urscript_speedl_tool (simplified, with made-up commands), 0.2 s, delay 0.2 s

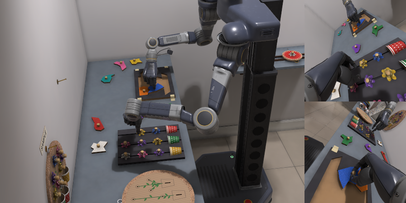R -63 1173 1733, 0 100 0, -13 0 -99, 4, tips 15 32 124, 16 57 126, 7 44 65, -10 42 58, -22 42 52. L -141 1133 1329, 0 100 0, 20 0 -98, 13, tips 15 -27 124, 15 -67 125, 6 -44 74, -10 -40 66, -21 -39 60. Base. Camera 1992, -4 59 80, 100 6 0

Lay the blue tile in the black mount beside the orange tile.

right: speedl(in_tool([-0.003, 0.006, 0.014, 0.00, 0.00, 0.00]), a=5)
right: rq_move(255)
right: set_thumb([0.000, 0.000, 0.000])
right: set_index([0.000, 0.000, 0.000])
right: set_middle([0.000, 0.000, 0.000])
right: set_ring([0.000, 0.000, 0.000])
right: set_little([0.000, 0.000, 0.000])
left: speedl(in_tool([0.000, 0.000, 0.000, 0.00, 0.00, 0.00]), a=5)
left: rq_move(222)
left: set_thumb([0.000, 0.000, 0.000])
left: set_index([0.000, 0.000, 0.000])
left: set_middle([0.000, 0.000, 0.000])
left: set_ring([0.000, 0.000, 0.000])
left: set_little([0.000, 0.000, 0.000])
set_base([0.000, 0.000, 0.00])
